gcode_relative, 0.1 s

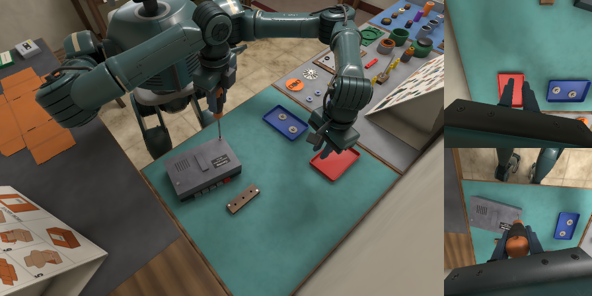R 325 66 217, -1 -2 -100, -55 83 -1, 32. L 511 282 112, 0 0 -100, -100 -8 0, 18. Base. Camera 756 -77 676, -53 18 -83, 39 92 -5

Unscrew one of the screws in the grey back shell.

T1 G91 G1 X0.1 Y-2.8 Z9.0 A0.0 B0.0 C0.0 S0.5
T2 G91 G1 X-1.2 Y-1.6 Z0.3
